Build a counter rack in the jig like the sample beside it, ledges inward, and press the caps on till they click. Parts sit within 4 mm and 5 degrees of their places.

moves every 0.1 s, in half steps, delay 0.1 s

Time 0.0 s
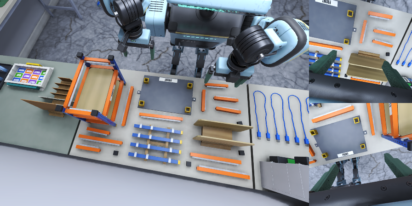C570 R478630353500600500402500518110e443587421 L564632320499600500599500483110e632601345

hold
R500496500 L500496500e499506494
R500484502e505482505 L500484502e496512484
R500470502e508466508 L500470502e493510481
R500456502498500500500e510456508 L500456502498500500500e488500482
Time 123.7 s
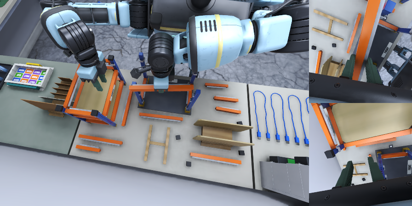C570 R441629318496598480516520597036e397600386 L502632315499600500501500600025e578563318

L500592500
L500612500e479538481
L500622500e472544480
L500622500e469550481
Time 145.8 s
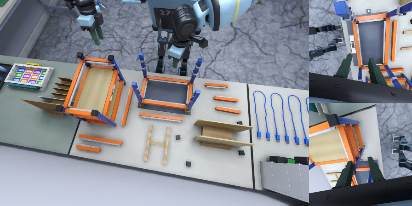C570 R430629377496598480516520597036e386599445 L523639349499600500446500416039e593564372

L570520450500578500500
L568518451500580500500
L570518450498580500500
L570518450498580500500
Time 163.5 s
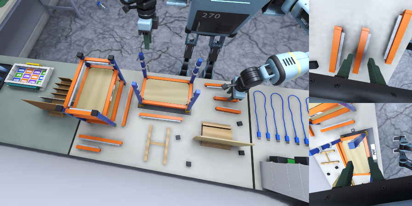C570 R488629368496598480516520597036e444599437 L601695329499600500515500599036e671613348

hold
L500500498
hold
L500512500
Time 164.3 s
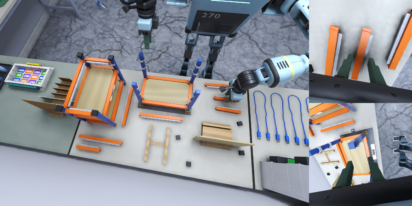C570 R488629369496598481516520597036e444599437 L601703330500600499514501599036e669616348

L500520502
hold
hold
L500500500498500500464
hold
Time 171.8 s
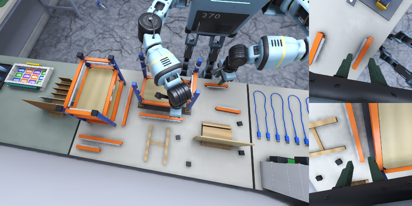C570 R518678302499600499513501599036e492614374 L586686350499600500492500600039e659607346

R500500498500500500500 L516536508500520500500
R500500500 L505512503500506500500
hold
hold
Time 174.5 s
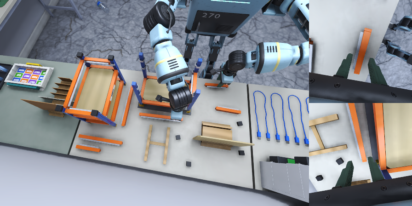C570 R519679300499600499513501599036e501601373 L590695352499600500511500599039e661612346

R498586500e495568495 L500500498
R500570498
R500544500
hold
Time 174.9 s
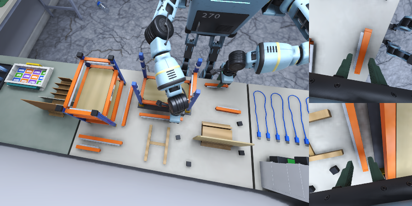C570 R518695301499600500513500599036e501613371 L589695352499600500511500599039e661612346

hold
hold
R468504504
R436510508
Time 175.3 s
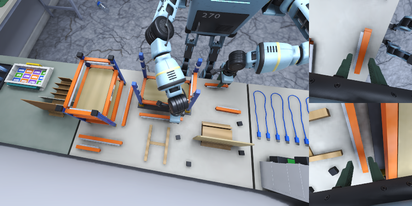C570 R518696301499600499513501599036e501614371 L590695352499600500511500599039e661612346

R418522512e449520519
R424534511
R448548507
R476550502
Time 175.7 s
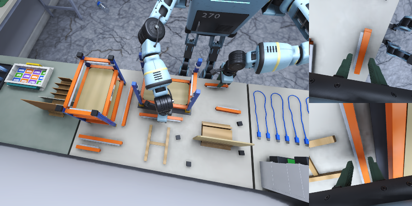C570 R502701303499600499513501599036e492618374 L589695352499600500511500599039e661612346

R492534500
R498512499
hold
hold
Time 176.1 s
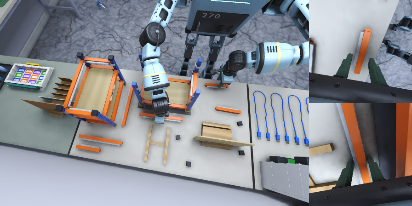C570 R500707303499600499513501599036e493623374 L590695352499600500511500599039e661612346

R500500500500500500464
hold
hold
hold
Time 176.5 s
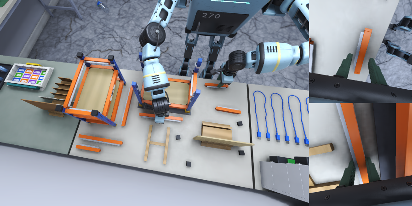C570 R500707303499600499513501599025e493623374 L590695352499600500511500599039e661612346

R500492500
R500462500
R500426500
R500394502
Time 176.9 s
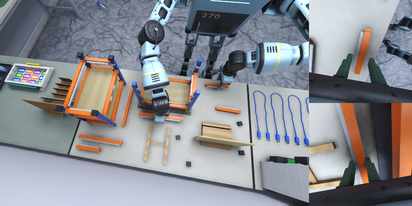C570 R500702303499600499513501599025e492621375 L590695352499600500511500599039e661612346

R500376502
R500364500
R500364500
R500364502e503430512
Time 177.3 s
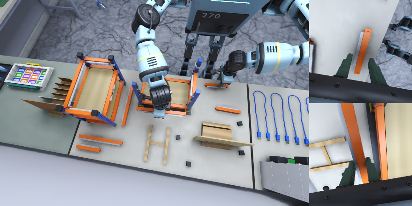C570 R500675303499600499513501599025e487606377 L590695352499600500511500599039e661612346

R500364502e509434512
R501364506e509436512
R504372516e509438518
R513380542500498500500
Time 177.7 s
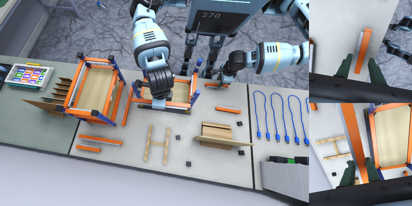C570 R500646304499600499513501599025e488592380 L590695352499600500511500599039e661612346

R520402571500496500500
R525436593500494500500
R528468606502494500500
R530488614504494499500e442472572
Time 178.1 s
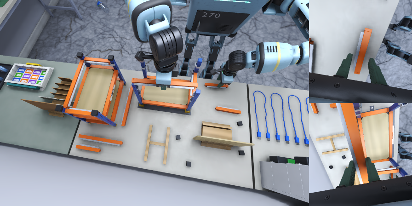C570 R505628320498600499510502599025e481578391 L590695352499600500511500599039e661612346

R535496623504492499500e437490571
R537504631502492500500e438504567
R537506633501492498500e440520558
R532532614504494499500
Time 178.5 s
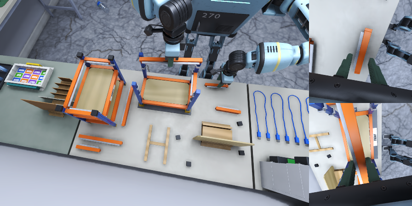C570 R512627347499600499505501600025e468575406 L590695352499600500511500599039e661612346

R523564583502496500500
R516596548
R507612519501498498500
R501606504e492538483
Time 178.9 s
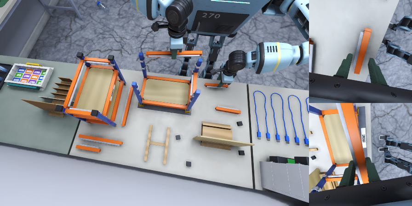C570 R517642362499600500502500600025e459581412 L590695352499600500511500599039e661612346

R500588500e498528484
R502558500
R502524500
R500504500
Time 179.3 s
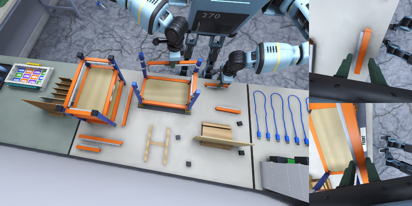C570 R517659362500600500501500600025e458588409 L590695352499600500511500599039e661612346

hold
L500500500500500500497
R492498502500500502500 L500516500
R478498503 L500538500
R475500500502502501500 L502552501
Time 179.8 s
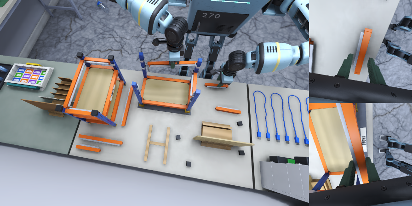C570 R516659362499600500501500600025e458589409 L590696352499600500511500599036e661613346

R480500495502506500500 L500552500
R489500490500510500500 L500538500
R495498487500514500500 L502516500
R497498486500514500500
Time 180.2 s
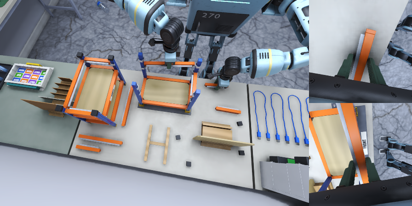C570 R512659361499600501505499600025e456590411 L590706352500600500511500599036e660619346

R497500486500512500500 L500500500
R498500490500508500500
R500500494500504500500
R503500495500504500500
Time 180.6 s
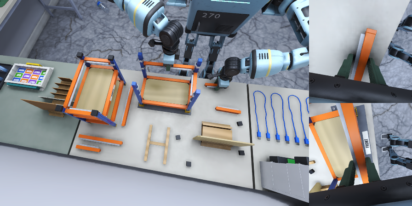C570 R511659359499600501514499599025e457590410 L590707352499600500511500599036e660619346

R503500497
R504504499
R502510500
R500516500
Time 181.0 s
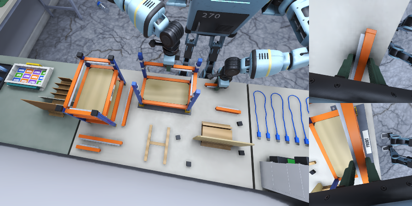C570 R512659358499600501516499599025e458590409 L590707352499600500511500599036e660619346

R500520500
R500520500
R500518500
R499516502
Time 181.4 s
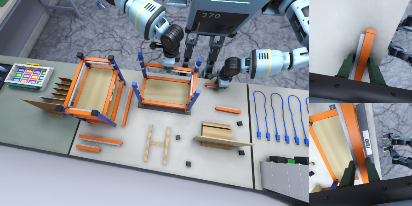C570 R512663358498600501516499599025e458591408 L590707352499600500511500599036e660619346

hold
hold
hold
hold
R499508502e499498502
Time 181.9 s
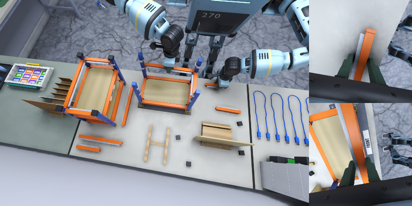C570 R512663358499600501516499599025e458591408 L590707352499600500511500599036e660619346

R497502503e502494501
R498498500
R500494500
R500500500
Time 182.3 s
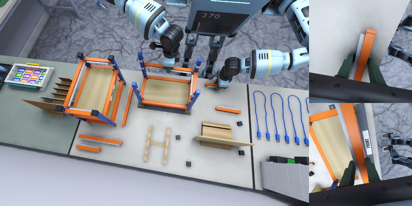C570 R512663358499600502516499599025e458590408 L590707352499600500511500599036e660620346

R500508502
R500514500
R500512500
R498508500
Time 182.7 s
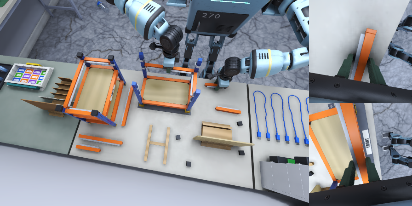C570 R512664358500600501516499599025e457591409 L590706352499600500511500599036e660619346

hold
hold
R500502500500500502514 L500500500500502500464
hold
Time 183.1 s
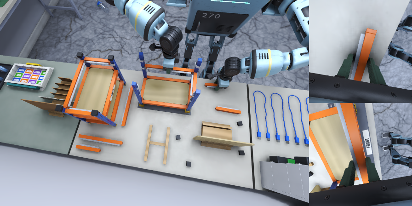C570 R512664358500600501516499599025e457592409 L590707352499600500511500599036e660619346

L500500500500500500500
hold
R500496500 L500494500
R500474500 L500464500e502470500
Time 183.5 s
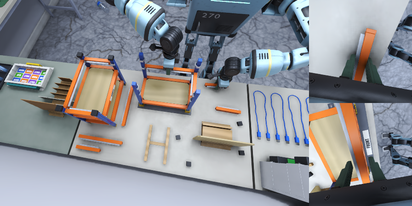C570 R512665358499600501516499599039e457592408 L590707352499600500511500599025e660619346

R500444500 L500426500
R501416504 L500392500
R501402514498500500500e500460527 L500374500
R499404537490500502500e491464546 L500366500
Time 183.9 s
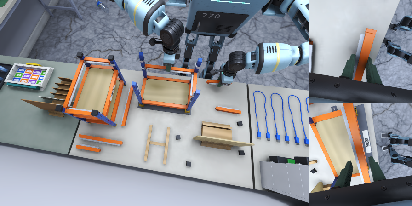C570 R512654358499600501516499599039e458588410 L590692352499600500511500599025e662610346

R497416563484500504500e471496559 L500364502
R494436584483500504500e460524563 L500366502
R494450590481500505500e462530563 L498362500
R495464578483500504500e470524555 L498364500
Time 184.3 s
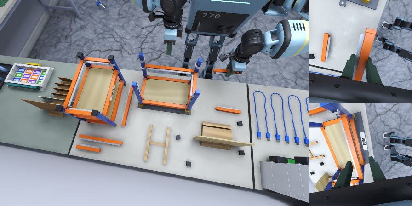C570 R512636370497600491516510598039e453586422 L590663352499600500511500599025e666594350

R496474557486500503500 L500370500
R497486530 L502390500
L500416500
R500502500 L500454498
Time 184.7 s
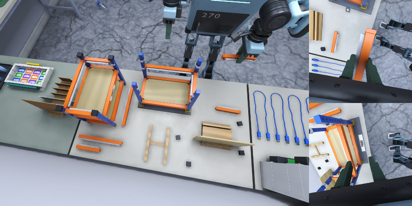C570 R511629383495598480515520597039e448589432 L590635352499600500511500599025e667582354

R500502500500500500500
hold
hold
hold
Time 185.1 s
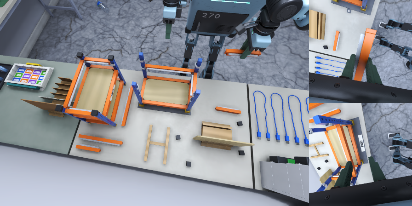C570 R511630383495598480516520597039e448589432 L590629352499600500511500599025e667580355

hold
hold
L500502500
hold
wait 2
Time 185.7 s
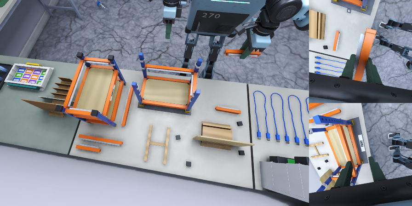C570 R511630383495598480516520597039e448589432 L590630352499600500511500599025e667580355

B500499500
B501496500
R500500500 B503492500
B504488500
B505484500
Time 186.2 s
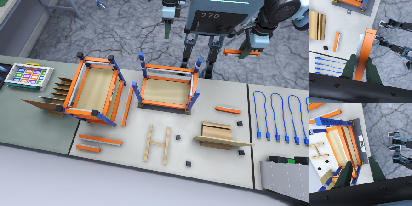C570 R509629383494598480515520597039e447589431 L588629352499600500511500599025e665580355

B506480500
B508476500
B509473500
B509470500
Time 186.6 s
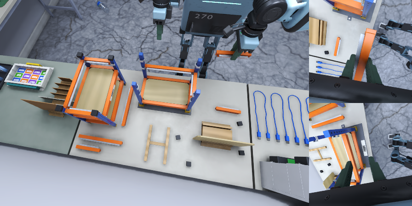C570 R500629382494598480515520597039e438589430 L578629351499600500511500599025e657580354

B510468500
B511466499
B511464499
B511463500
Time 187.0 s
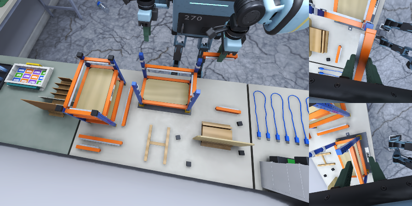C570 R485629380494598480516520597039e424589429 L563629349499600500511500599025e642580352

B512462500
B512462500
B512462500
B512462500
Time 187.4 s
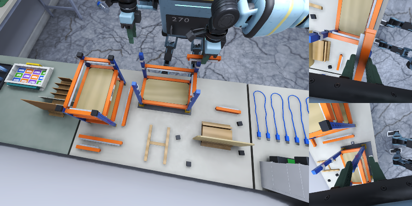C570 R467630378495598480516520597039e406589427 L546630347499600500511500599025e625580350

B512463500
B512465500
B511467500
B510469500
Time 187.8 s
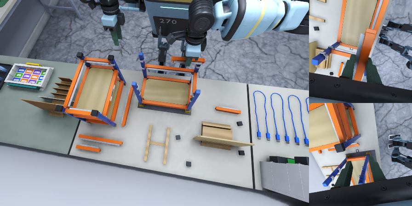C570 R451630375495598480516520597039e390589424 L529630344499600500511500599025e608580348

B509471500
B508474499
B507477499
B506481500
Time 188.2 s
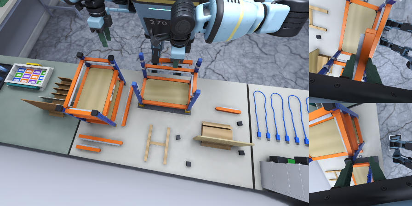C570 R438630374495598480516520597039e377589423 L516630343499600500512500599025e595580346

B505485500
B504489500
B502493500
hold
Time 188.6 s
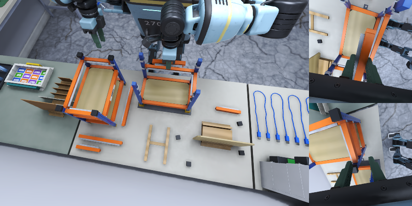C570 R432630373495598480516520597039e369589422 L510630342499600500512500599025e588580345

hold
hold
hold
hold
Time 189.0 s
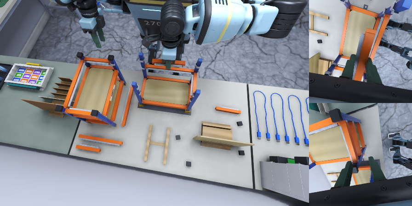C570 R432629373494598480516520597039e369589422 L510630342499600500511500599025e587580345

hold
hold
hold
L477498500500480500500
L450496498500456500500
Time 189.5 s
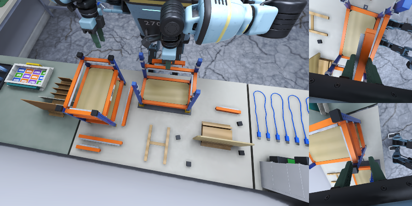C570 R432630373495598480516520597039e369589422 L510630342499600500511500599025e587580345

L429496497500438500500
L419496496500428500500
L414494495500426500500e414472511
L414494495498424500500
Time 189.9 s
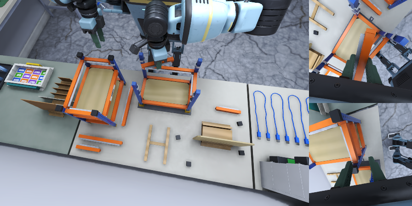C570 R431630373494598480516520597039e369589422 L496629342499600500470499595025e574576345

L415496497498424500500
L417506498500426500500
L429538495500436500500
L448572497498452500500
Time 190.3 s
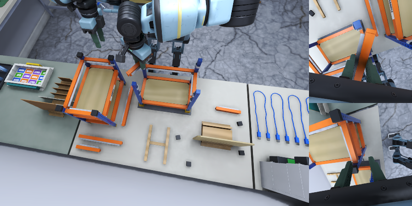C570 R432630373494598480516520597039e369589422 L478628341500600500423500564025e554572349

L473598499498474500500
L492604500500490502500
L500592500e492536484
L500574500e491526490
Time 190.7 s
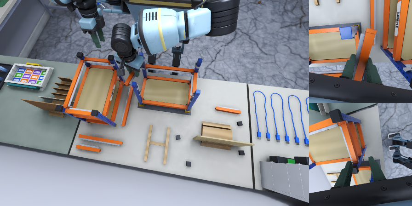C570 R431630373495598480516520597039e369589422 L470647340500600500410500544025e546579347

L500540500
L500514500
hold
hold
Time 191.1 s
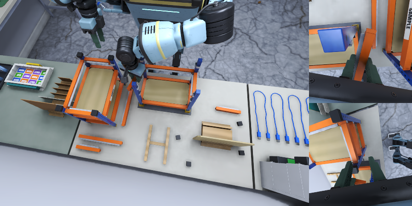C570 R431630373495598480516520597039e369589422 L470658340499600500410499544025e545583345

hold
hold
L502498501
hold
L500498500
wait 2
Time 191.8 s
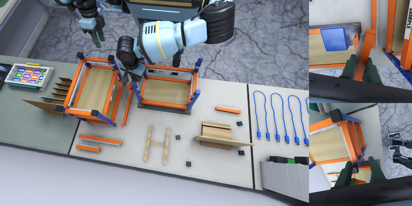C570 R432630373495598480516520597039e369589422 L471657340499600500410499544025e545583345

L501500512
L503502522498498500500
L507502521498492500500
L511500512500486500500
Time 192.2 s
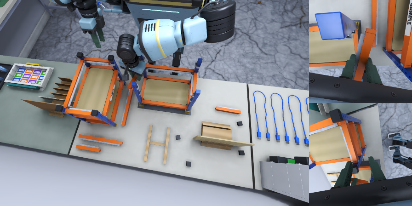C570 R431630373495598480516520597039e369589422 L471658343499600499410499543025e545582346

L516500504500478500500
L516500500500472500500
L516500500500472500500
L512498499500478500500
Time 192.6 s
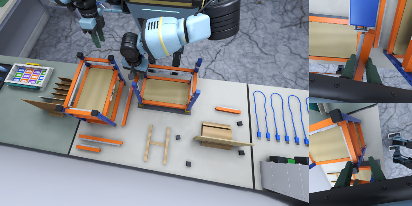C570 R432630373495598480516520597039e369589422 L474658344499600499404499527025e548580346

L508500500502486500500
L506500499501492498500
L503502495500496498500
L500502494498498500500
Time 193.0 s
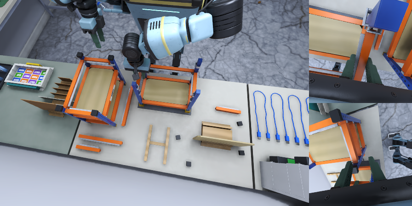C570 R432630373495598480516520597039e369589422 L476658344500600499402500517025e549579346

L499506496
L500512500500498500500
L500518500
L500520500
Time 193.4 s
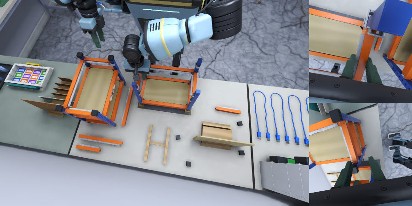C570 R432630373495598480516520597039e369589422 L476660343500600499401500516025e549579346

L500520500
L500516502
L500508500
L500502500
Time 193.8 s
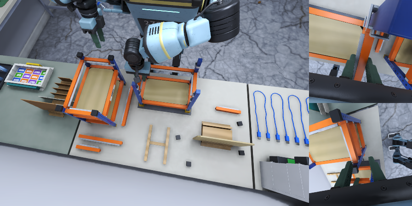C570 R432630373495598480516520597039e369589422 L476663343500600499401500516025e548581345

hold
hold
L500502500500500500514
hold
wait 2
